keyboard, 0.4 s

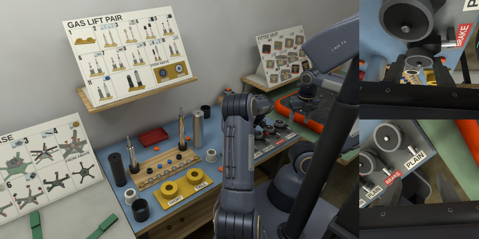R 532 635 885, 0 100 0, 100 0 -1, 61. L 209 685 783, -55 82 -19, 33 0 -94, 49. Base. Camera 1507, -2 56 83, 100 4 0

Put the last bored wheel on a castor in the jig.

L> r1 z12
